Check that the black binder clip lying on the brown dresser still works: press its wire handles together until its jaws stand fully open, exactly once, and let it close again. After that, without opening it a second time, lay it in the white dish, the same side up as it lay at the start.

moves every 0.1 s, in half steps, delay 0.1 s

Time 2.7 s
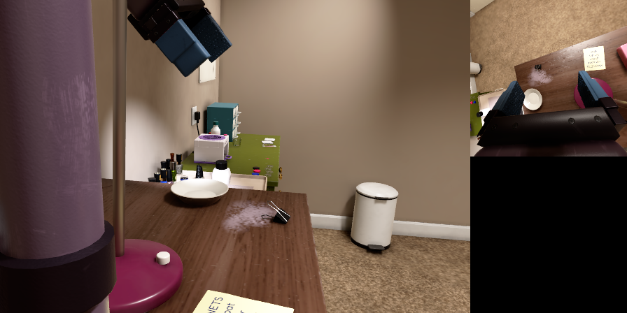C513 R493499373565576497477516404094e445416317

hold
R501502502
R503506503500502503500
R508516506497506505500
R513528513495508509500e508518535
R520538517493510511500e508526548
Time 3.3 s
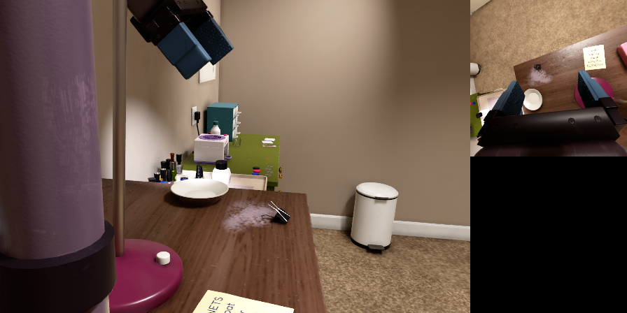C513 R494501373564577495475514404094e446417319

R522546523495512512500e510534556
R526554528494514515500e511542564
R531562531494514515500e511552569
R533566533495512512500e509560570
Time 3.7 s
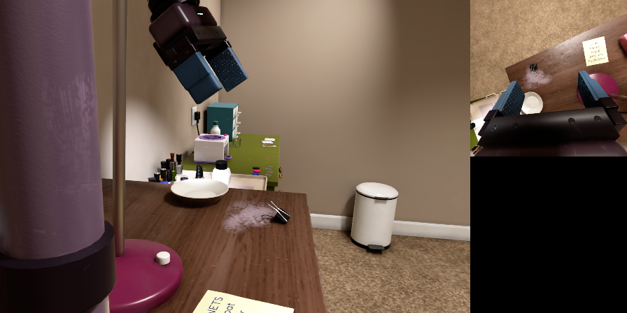C513 R499511378555582485465507407094e448424331

R534568537495508509500e508566569
R533568540498506507500e504572564
R530566543499504506500e500574560
R526564541501500504500e498574551
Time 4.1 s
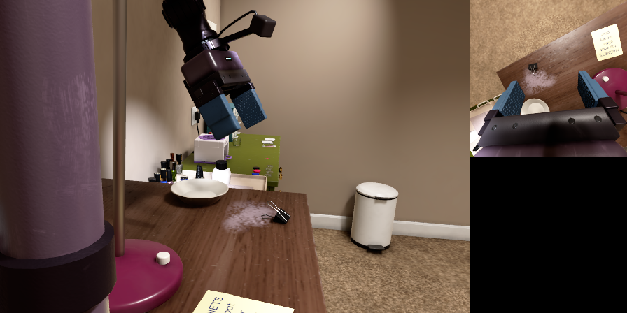C513 R506525386547586478458500409094e450439346

R522558539500496503500e496572545
R518552537501494502500e495566535
R513544534503494500500e495558528
R507536528503492500500e494546521
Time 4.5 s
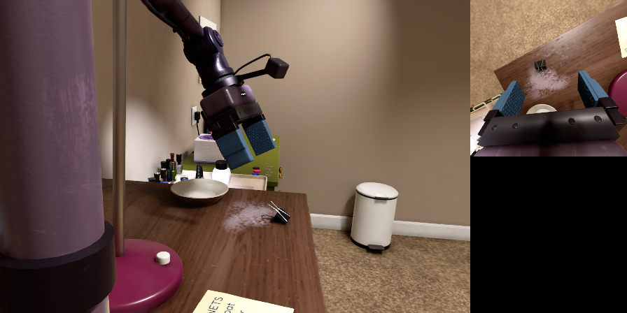C513 R511538395545587479459499409094e450454356

R505526522e496534514
R503516513500496500500
hold
hold
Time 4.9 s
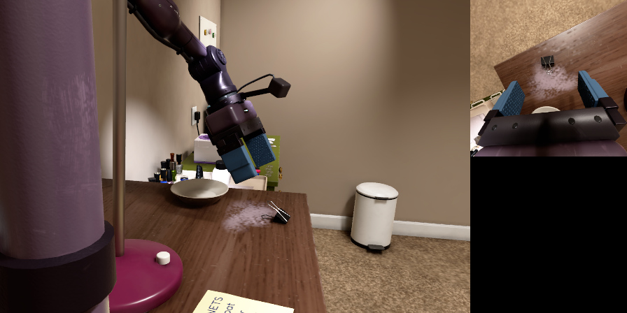C513 R512544399546587481463500407094e449462359

hold
R500500500500500500460
R500500500500500500460
R500500500500500500470
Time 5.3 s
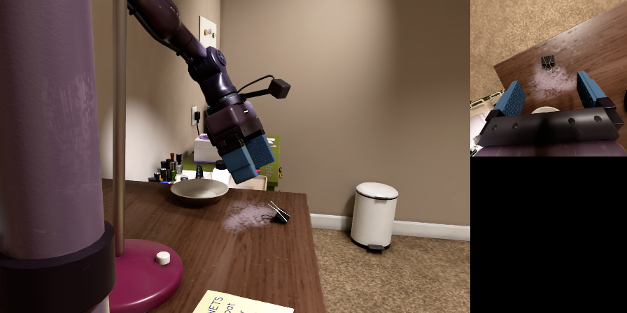C513 R512544399546587481463500407080e449462359

hold
hold
hold
R512512495500500500460
R524524491500500500460
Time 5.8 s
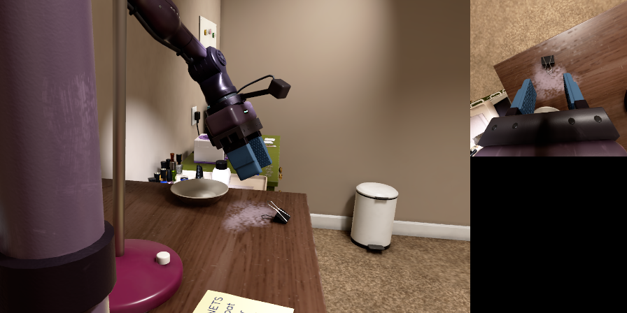C513 R512544399546587481463500407050e449462359

R529530488500500500471
R528528490
R519528492
R509528495
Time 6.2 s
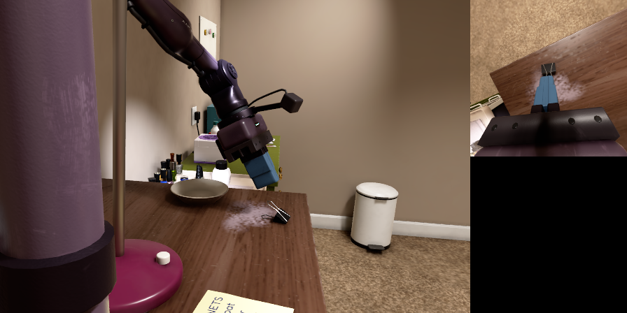C513 R517550397546587481463500407000e453466359

R502524499
R500518500
R498516501
R496518501
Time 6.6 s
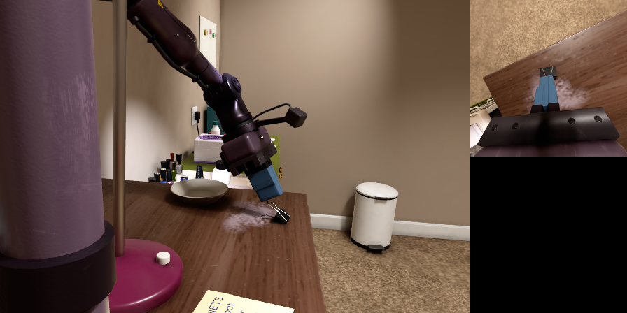C513 R518555397546587481463500407000e454470360

R494524499
R494524499
R497526500
R499528498
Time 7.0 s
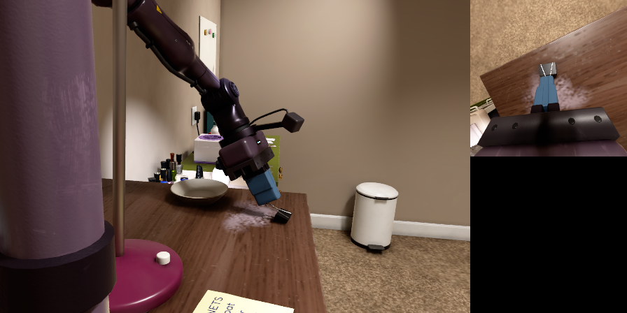C513 R517557398546587482463500407000e454471360

R499528496500502500500
R500528497
hold
hold
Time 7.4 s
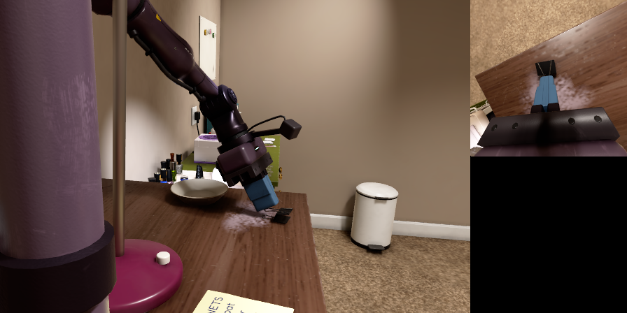C513 R517559398546587482463500407000e454473361

R501522494
hold
R501520494
R502514496
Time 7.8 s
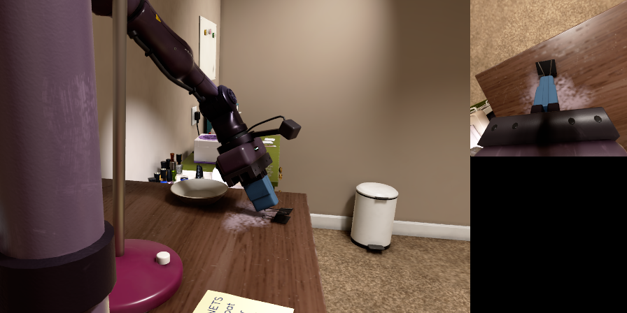C513 R517559398546587482463500407000e454473361

R502506496
R503500495
R505496493
R506494495
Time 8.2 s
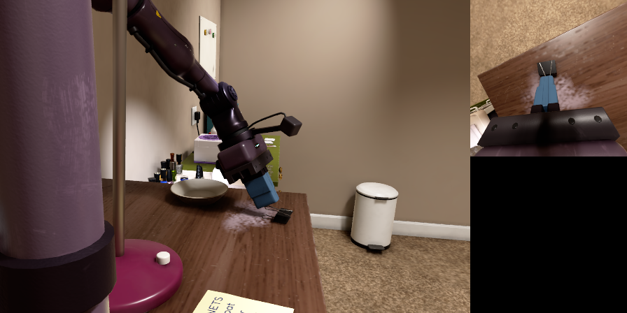C513 R517557398546587482463500407000e454472360

R508494494
R505494493
R503492495
R505486496
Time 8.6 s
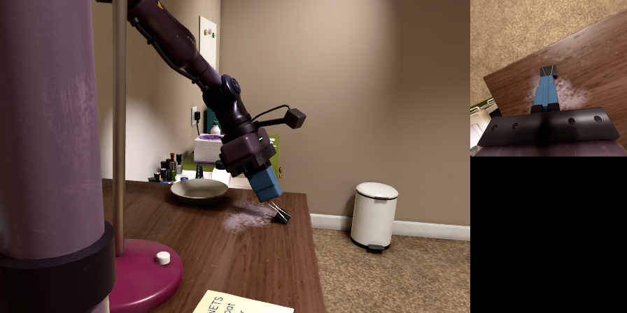C513 R518555397546587481463500407000e454470360

R509478498500500500540
R513482494500500500540
R519490492500500500540
R513494494500500500531
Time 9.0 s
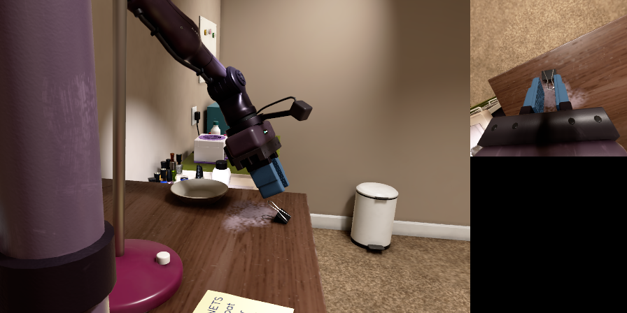C513 R520551396546587481463500407032e455468359

hold
R500500500
hold
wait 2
R507516496
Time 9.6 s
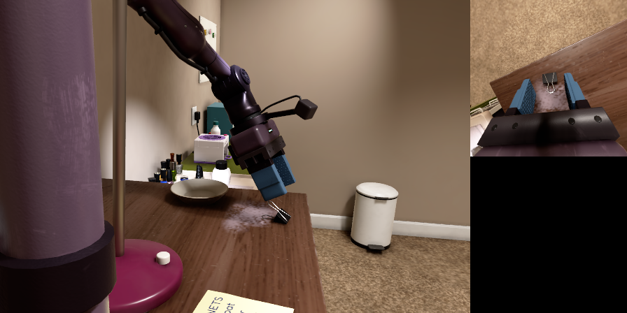C513 R522551396546587481463500407052e456467359

R513534494
R513538494
R509532498
R506526498
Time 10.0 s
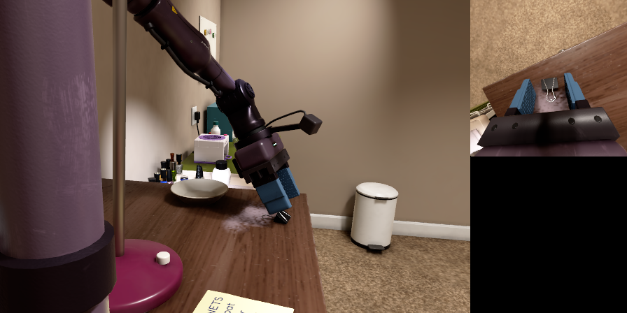C513 R524557395546587481463500407052e458471359

R504522499
R502514499
hold
hold
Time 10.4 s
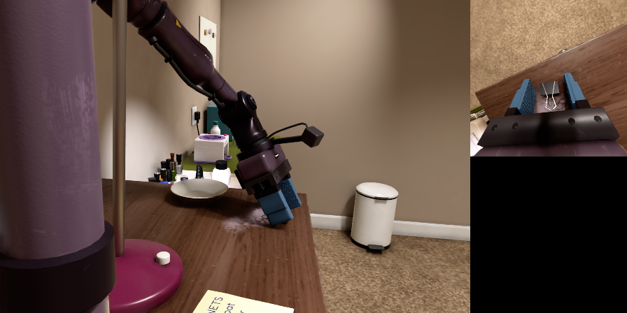C513 R525561394546587481462500407052e460475359

R498500501500500500473
hold
R500500500
hold
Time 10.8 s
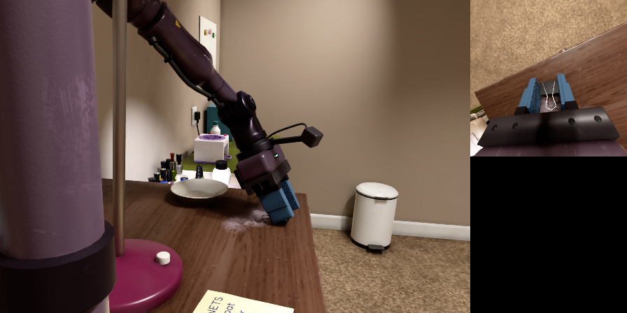C513 R524561394546587481462500407032e460475359

hold
R500500500500500500492
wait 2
R497478503500498500500
R491454508500494500500e482466500
R477438519500486500500
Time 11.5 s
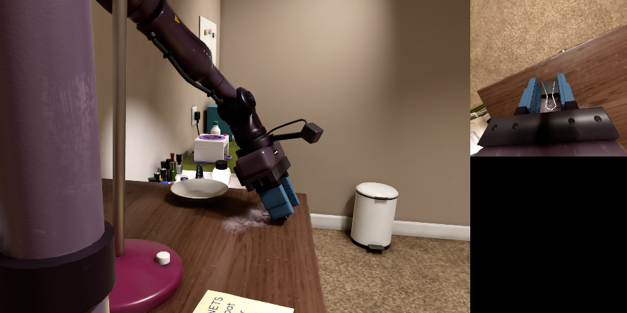C513 R524558395546587482464500407032e459474359

R461440528500478500500
R445460538500472500500
R438484544500468500500
R433496548500464500500
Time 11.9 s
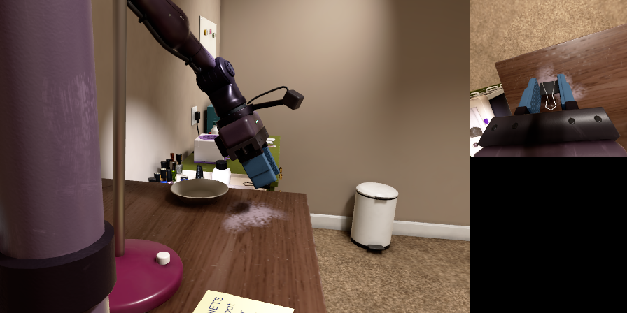C513 R515548401549587490480500402032e452464359

R433496548500464500500
R432498546500464500500
R435500547500464500500
R441510541500466500500
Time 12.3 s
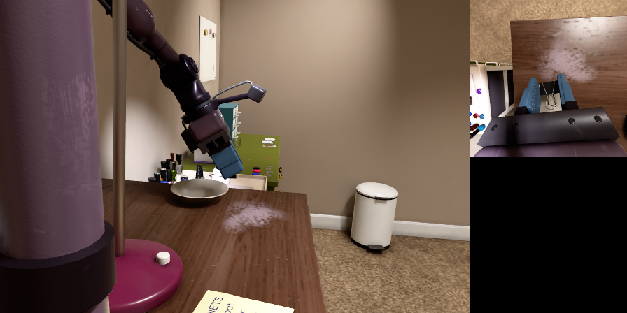C513 R500547411550587504507500400032e444460359

R449522535500466500500
R465530524500474500500
R482530513500482500500
R494518505
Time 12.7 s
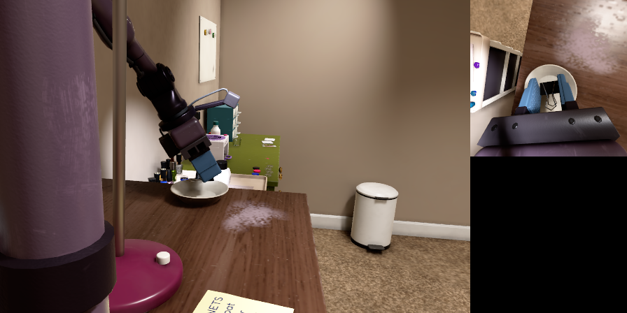C513 R491552418548587514528500404032e440462360

hold
R500500500501500502500
hold
hold
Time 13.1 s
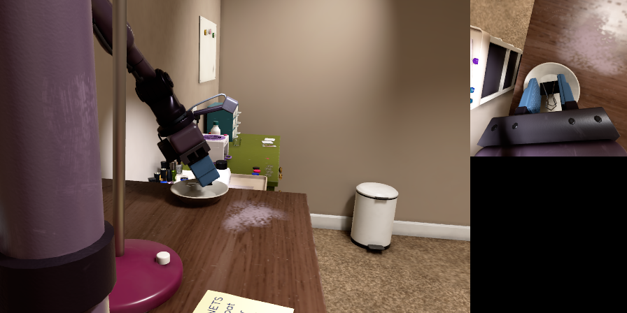C513 R490554418547587515531500405032e440463360

hold
R501510502
R501520502
R501522502
R501518502
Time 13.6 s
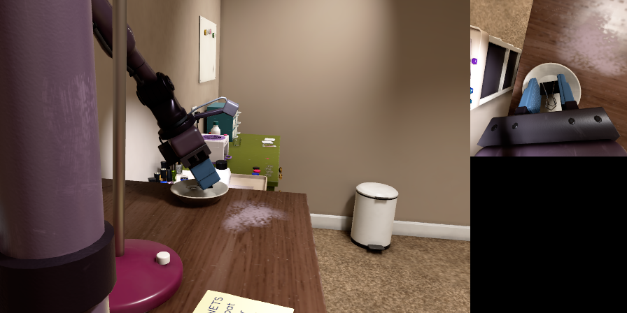C513 R490556418547587515530500405032e440464360

R500514500
R500510500
R500506500
hold
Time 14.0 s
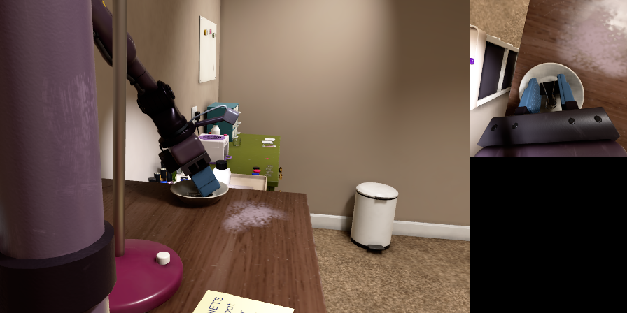C513 R491559418547587516531501405032e441467361

hold
R500500500499500498510
R500500500499500498509
R500498500
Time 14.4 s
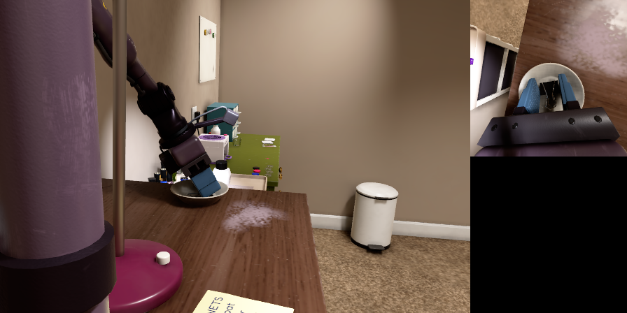C513 R491559418547587515531500405042e441467361

R500482500
R499462498
R493448498
R486440496500500500530e483454486
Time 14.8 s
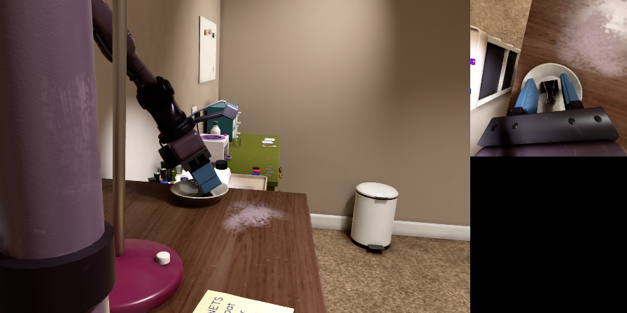C513 R491555418548587515531500405041e440464360

R476432494e476446481
R471428490e475442476
R474440491e481452477
R481458495e486468483
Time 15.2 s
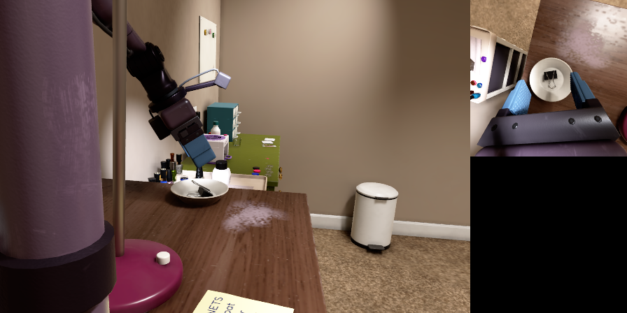C513 R486541417548587515531500405071e436453356

R490480498e494486492
R497494500e497496497
hold
hold
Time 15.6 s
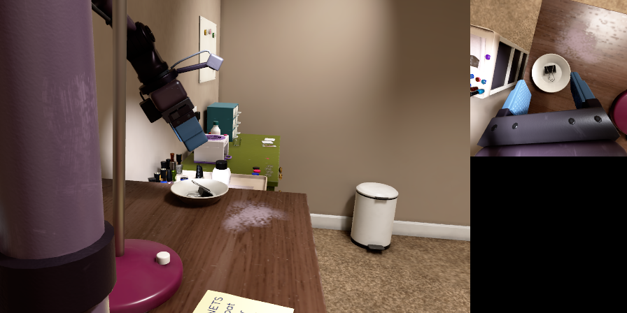C513 R483535416548587515531500405071e434449354

hold
hold
hold
hold
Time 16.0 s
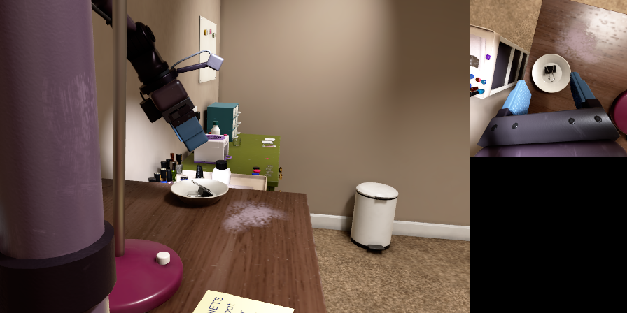C513 R484535416548587515531500405071e434449354

hold
hold
hold
hold
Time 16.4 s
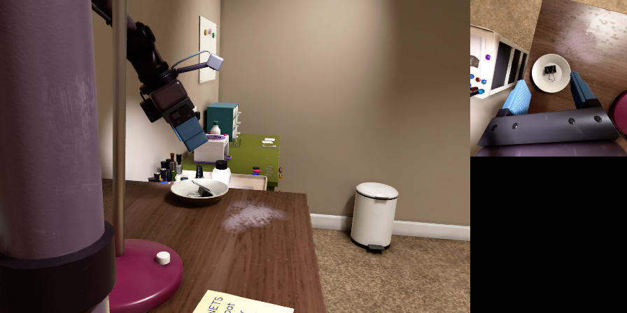C513 R484535416548587515531500405071e434449354

done
